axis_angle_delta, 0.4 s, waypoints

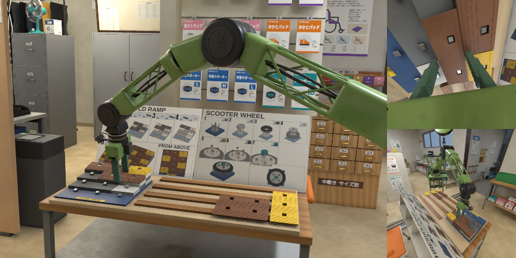R 1101 153 55, 10 -18 -98, 46 -86 21, 62. Base. Camera 48 969 478, 65 -74 -19, -75 -67 3

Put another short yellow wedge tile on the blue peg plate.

position: -0.7 -0.4 3.2; rotation: 0.95 0.20 0.22 0.1
